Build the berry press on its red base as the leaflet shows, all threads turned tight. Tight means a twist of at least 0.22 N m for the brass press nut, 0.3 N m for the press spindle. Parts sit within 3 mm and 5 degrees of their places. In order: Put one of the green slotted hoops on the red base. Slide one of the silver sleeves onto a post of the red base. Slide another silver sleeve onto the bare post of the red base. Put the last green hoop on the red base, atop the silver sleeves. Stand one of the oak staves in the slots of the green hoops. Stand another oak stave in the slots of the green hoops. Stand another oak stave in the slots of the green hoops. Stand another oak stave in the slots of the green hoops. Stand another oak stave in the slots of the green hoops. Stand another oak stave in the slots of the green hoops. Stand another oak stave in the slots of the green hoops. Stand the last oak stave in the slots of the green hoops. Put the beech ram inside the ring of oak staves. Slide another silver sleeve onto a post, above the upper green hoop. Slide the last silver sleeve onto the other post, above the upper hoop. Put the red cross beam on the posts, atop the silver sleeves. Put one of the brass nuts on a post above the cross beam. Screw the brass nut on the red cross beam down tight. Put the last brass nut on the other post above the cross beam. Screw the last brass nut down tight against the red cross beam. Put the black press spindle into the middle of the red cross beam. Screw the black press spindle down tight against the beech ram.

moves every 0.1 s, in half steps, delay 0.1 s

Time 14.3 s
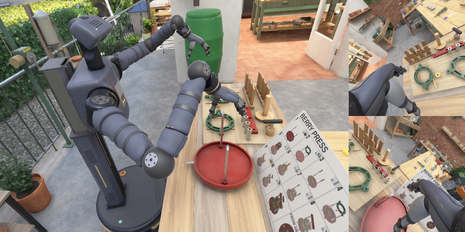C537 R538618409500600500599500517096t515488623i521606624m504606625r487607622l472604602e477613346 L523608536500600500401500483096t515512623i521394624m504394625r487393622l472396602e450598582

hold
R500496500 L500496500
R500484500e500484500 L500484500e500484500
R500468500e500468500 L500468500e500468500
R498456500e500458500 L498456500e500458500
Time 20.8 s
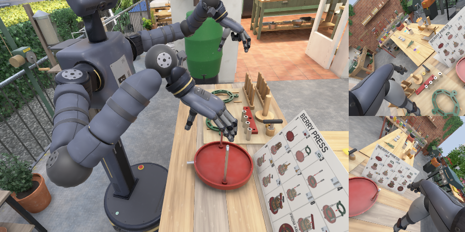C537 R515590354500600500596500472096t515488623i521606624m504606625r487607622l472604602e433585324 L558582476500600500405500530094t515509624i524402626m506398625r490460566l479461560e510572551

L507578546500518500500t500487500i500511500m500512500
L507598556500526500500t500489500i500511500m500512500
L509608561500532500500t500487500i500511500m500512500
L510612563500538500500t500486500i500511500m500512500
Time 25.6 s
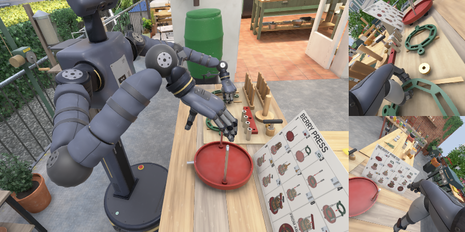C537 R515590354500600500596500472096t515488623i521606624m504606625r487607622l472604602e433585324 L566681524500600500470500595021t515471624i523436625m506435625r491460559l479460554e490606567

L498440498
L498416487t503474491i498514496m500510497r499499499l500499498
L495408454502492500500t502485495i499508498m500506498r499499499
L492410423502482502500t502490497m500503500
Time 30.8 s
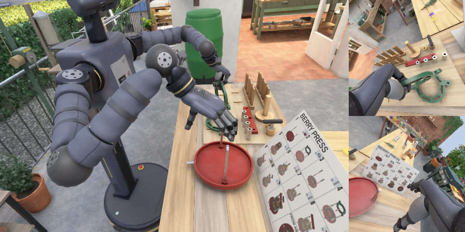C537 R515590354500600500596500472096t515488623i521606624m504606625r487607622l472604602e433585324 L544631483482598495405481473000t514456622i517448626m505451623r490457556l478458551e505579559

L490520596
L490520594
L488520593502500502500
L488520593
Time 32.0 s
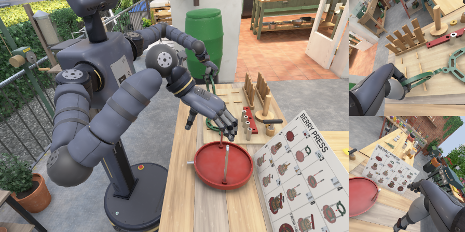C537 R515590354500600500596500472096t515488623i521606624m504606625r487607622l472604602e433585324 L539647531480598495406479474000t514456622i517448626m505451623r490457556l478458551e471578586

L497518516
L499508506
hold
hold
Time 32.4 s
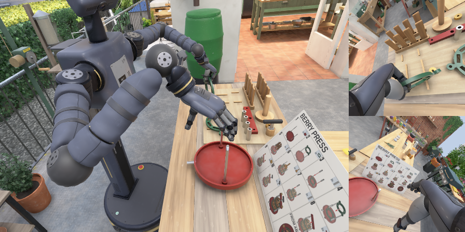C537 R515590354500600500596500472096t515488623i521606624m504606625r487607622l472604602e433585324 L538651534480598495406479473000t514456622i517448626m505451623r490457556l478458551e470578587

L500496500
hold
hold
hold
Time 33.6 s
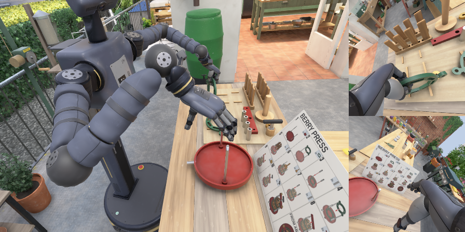C537 R514590354500600500596500472096t515488623i521606624m504606625r487607622l472604602e433585324 L546654536480598495406479473000t516457623i524450625m505451624r490456555l478458551e474579584

L539510512500500498500i498505498
L542512512t500496499i499504499m500501500
L544514513500500498500t500499500i500502499
L544514513t500501500i500500499m500499500e525506485
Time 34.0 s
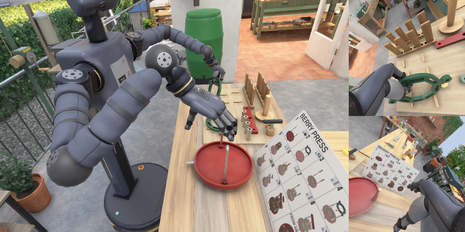C537 R515590354500600500596500472096t515488623i521606624m504606625r487607622l472604602e433585324 L554657538481598495406480473000t515457623i524449626m505450624r490456556l478458551e479581582

L544516513501500496500t500502500i500498500m500498500e525504485
L544518513t500504500i500497500m500497500e526506483
L542522512501500496500t500505500i500496500m500496500
L540524512t500505500i500494499m500495500r500501502l500501501
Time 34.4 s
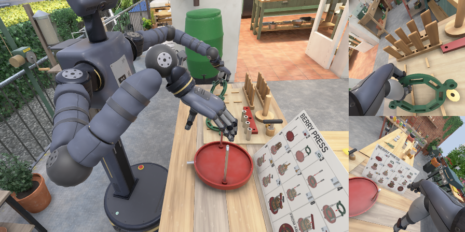C537 R515590354500600500596500472096t515488623i521606624m504606625r487607622l472604602e433584324 L564661541483598495405482473000t516461623i525447626m505448624r490456556l478458551e485583578

L537528511t500508501i500489500m500492501r500504504l501502505
L533530510500500498500t500505501i499490499r500501504l500501504
L525526507501500496500t500504501i499492500m501495501r500501507l501502504
L515518505i498496499r500500505l500501504
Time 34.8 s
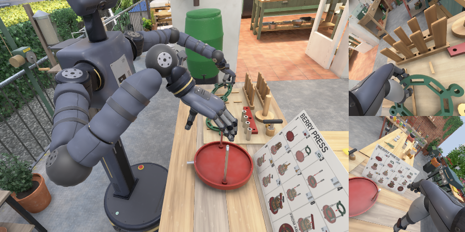C537 R515590354500600500596500472096t515488623i521606624m504606625r487607622l472604602e433584324 L572667543484599495405483473015t515467624i524435625m505439625r490459560l478460555e490586574

L507508503i499499500m501499500r500501505l501501504
Li500503501m500499500r500500502l500499503
Li501505501r500500502l501500502
Ll500500501
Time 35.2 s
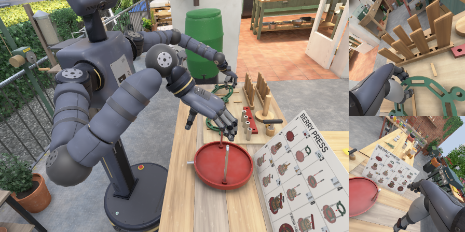C537 R515590354500600500596500472096t515488623i521606624m504606625r487607622l472604602e433584324 L574669544485599495405484473018t515469624i523434625m506437626r490459565l479461559e490587573

Li500504500
Li500503500
Lt499500500i499503499
Li499503499
L500500500i499503499
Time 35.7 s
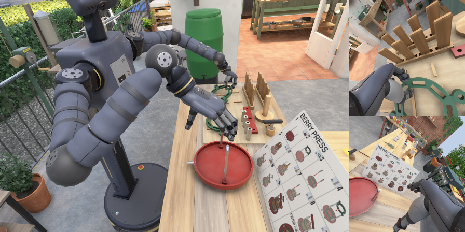C537 R515590354500600500596500472096t515488623i521606624m504606625r487607622l472604602e433584324 L574669544485599495405484473017t515470625i524438626m506437625r490459566l478461560e490587573

L502510500503500496500
L504522501503500494500t500499500
L504532499502500490500
L504536501503500486500t500498499i500502499
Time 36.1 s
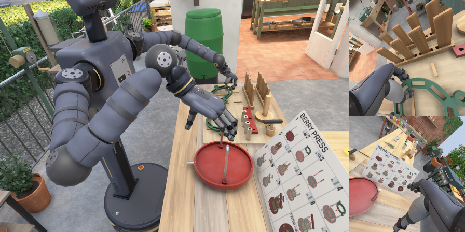C537 R515590354500600500596500472096t515488623i521606624m504606625r487607622l472604602e433584324 L575673544489599497404489473017t515469625i523438625m506437625r490459566l478461560e491589572

L504534501505500487500
L502530500504500489500
L500524498502500492500t500499500i500501500
L500520498501500494500t500505500i500495500m500496500
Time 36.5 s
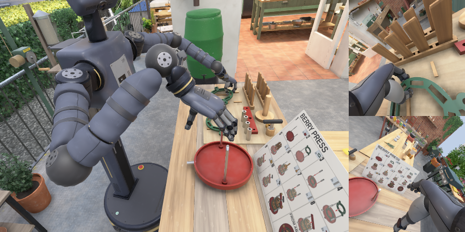C537 R515590354500600500596500472096t515488623i521606624m504606625r487607622l472604602e433584324 L576680544497600499404497473016t515469624i524439625m506437625r490459566l478461560e491592572

Lt500515500i501485500m500487500
Lt500514500i501484500m500488500
L500500502i500487500m500490500
Lt500502500i499497500m500497500
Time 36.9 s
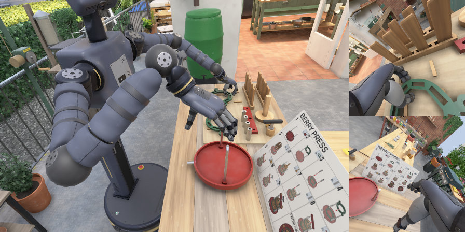C537 R515590354500600500596500472096t515488623i521606624m504606625r487607622l472604602e433584324 L576681544498600500404498473043t515482624i524423625m506425625r490459566l478461560e491593571

Li499501500
Li500503500
hold
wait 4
L500486500
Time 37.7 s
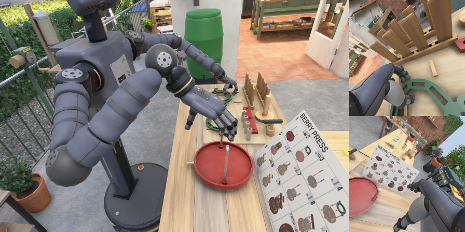C537 R515590354500600500596500472096t515488623i521606624m504606625r487607622l472604602e433584324 L576681544498600500404498473042t515482624i524425625m506425625r490459566l478461560e491593571

L499470496
L495452471e498478508
L489446441t500497500i500503500m500503500e506478501
L483462407500502500500i500501500m500502500r500500499
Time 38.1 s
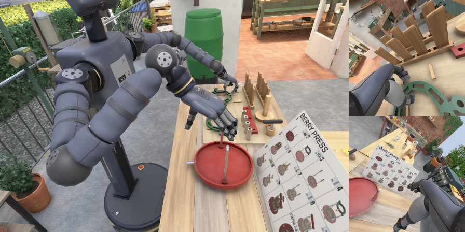C537 R515590354500600500596500472096t515488623i521606624m504606625r487607622l472604602e433584324 L575673538499600500404499473041t515481624i524425625m506425625r490459566l478461560e491589572

L478484382500504500500i500502500m500503500r500501500
L476496369500506500500t500497500
L476498371t500493499i499504500m500504499r500500498l501499498e542518453
L476498371500504500500t500499500i500501500m500501500r500499500l501500500e546518444
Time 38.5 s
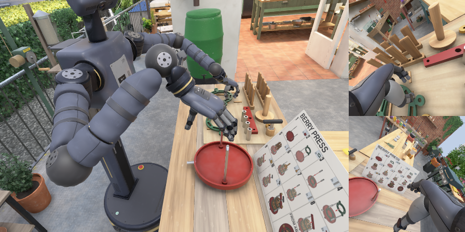C537 R515590354500600500596500472096t515488623i521606624m504606625r487607622l472604602e433584324 L570670511499600500403499476034t515477624i524428625m506428625r490460566l479461559e498593565

L476498371500506498500t500502500e547520434
L475498377m500498500r500500501l500500501
L478498390500504500500m500499500
L483504411
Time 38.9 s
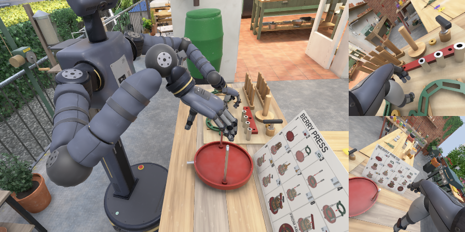C537 R515590354500600500596500472096t515488623i521606624m504606625r487607622l472604602e433584324 L565670485500600500402500479036t515479624i524428625m506428625r490460566l479461559e507597550

L488510435
L493516464
L497518485
L498512498
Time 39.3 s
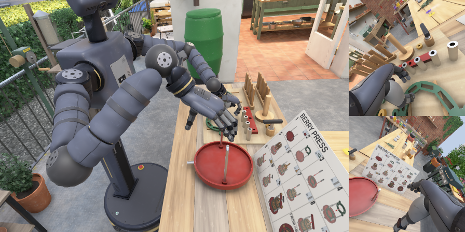C537 R515590354500600500596500472096t515488623i521606624m504606625r487607622l472604602e433584324 L563673476500600500402500480036t515479624i524428625m506428625r490460566l479461559e509601543

hold
hold
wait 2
L500510502
L500518502e501502496
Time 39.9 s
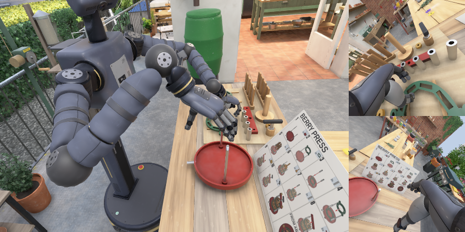C537 R515590354500600500596500472096t515488623i521606624m504606625r487607622l472604602e433584324 L563673476500600500402500480036t515479624i524428625m506428625r490460566l479461559e509602543

L500528500e501506494
L500532500e499510494
L498528500
L500518500
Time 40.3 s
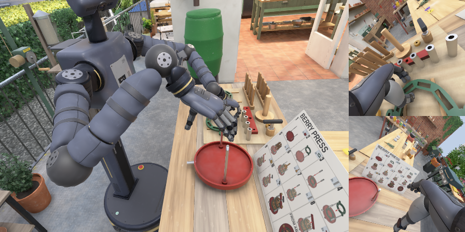C537 R515590354500600500596500472096t515488623i521606624m504606625r487607622l472604602e433584324 L563680476499600500402499480036t515479624i524428625m506428625r490460566l479461559e509603541

hold
hold
hold
Lt500495500i500504500m500505500
hold
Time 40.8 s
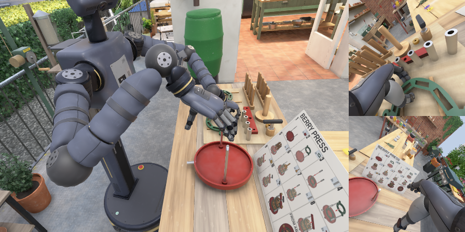C537 R515590354500600500596500472096t515488623i521606624m504606625r487607622l472604602e433584324 L563681476500600500402500480036t515479624i524428625m506428625r490460566l479461559e509604541

Li500504500m500505500
Lt500496500i500504500m500505500
Li500504500m500505500
Lt500497500i500504500m500500499
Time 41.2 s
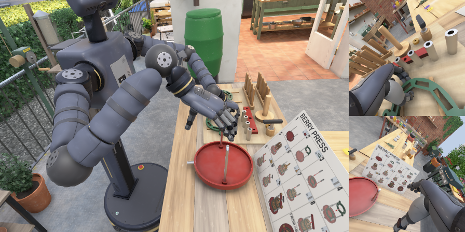C537 R515590354500600500596500472096t515488623i521606624m504606625r487607622l472604602e433584324 L563681476500600500402500480025t515473624i524433625m506434626r490460566l479461559e509604541

Lt500501500i500505500m500499500
Lt501491498i499503499m500505498r500500499l500500499
Lt502481494i498508497m500511496r500500497l500500497
Lt503473491i498511496m499514495
Li499512496r500500497l501499497
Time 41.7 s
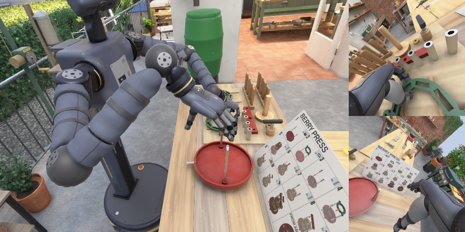C537 R515590354500600500596500472096t515488623i521606624m504606625r487607622l472604602e433584324 L563681476500600500402500480021t515472624i523435625m507435625r490460564l479461558e509604541

Lr500500497l501499498
Lt502475491l501499498
Lr500500497l500500498
hold
L500494500r500500497l500500498
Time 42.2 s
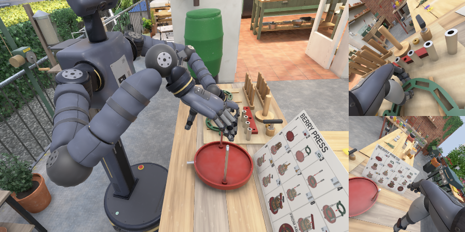C537 R515590354500600500596500472096t515488623i521606624m504606625r487607622l472604602e433584324 L563681476500600500402500480021t515471624i524436625m506436625r490460560l479460554e509604541

L500484500
L500470500
L500456502r499499498l500499498
L500456502
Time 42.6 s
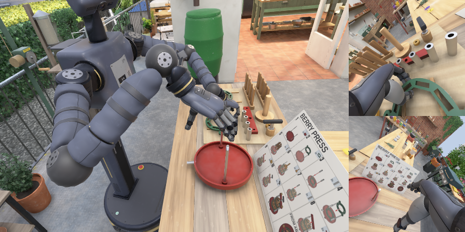C537 R515590354500600500596500472096t515488623i521606624m504606625r487607622l472604602e433584324 L563677476500600500402500480021t515472624i524436625m506436625r491460558l479460553e509602543

L500466500
L500482500r500498499
L500492500
hold
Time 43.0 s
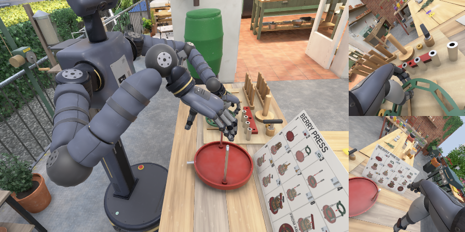C537 R515590354500600500596500472096t515488623i521606624m504606625r487607622l472604602e433584324 L563671476500600500402500480021t515472624i524436625m506436625r490458556l478459551e509600544

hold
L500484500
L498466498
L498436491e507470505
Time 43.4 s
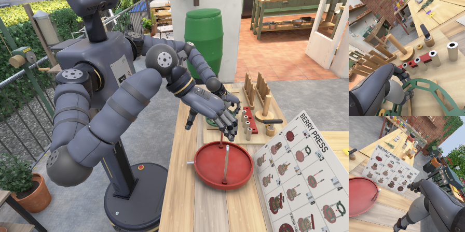C537 R515590354500600500596500472096t515488623i521606624m504606625r487607622l472604602e433584324 L563669476500600500402500480021t515472624i524436625m506436625r490457556l478459551e510599544

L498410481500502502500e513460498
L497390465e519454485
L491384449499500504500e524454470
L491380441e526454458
